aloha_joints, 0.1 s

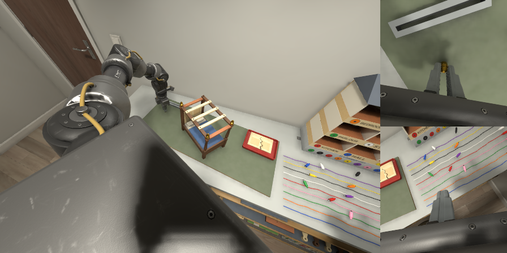R joints 117 55 -126 138 -58 -33 -21, 488 -320 1095, 57 6 -82, 9 -100 -1, 0. L joints 77 62 -123 59 -47 15 -97, 440 662 840, 0 1 -100, -21 -98 -1, 13. Torso joints 845. Base. Head 46 53. Camera 102 54 1532, 42 43 -80, 72 -69 0
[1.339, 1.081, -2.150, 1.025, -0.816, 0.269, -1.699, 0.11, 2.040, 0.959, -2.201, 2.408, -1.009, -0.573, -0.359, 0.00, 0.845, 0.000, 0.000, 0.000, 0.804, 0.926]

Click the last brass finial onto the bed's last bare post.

[1.426, 1.112, -2.139, 1.121, -0.896, 0.217, -1.679, 0.00, 2.040, 0.961, -2.201, 2.408, -1.008, -0.574, -0.361, 0.00, 0.845, 0.000, 0.000, 0.000, 0.804, 0.926]
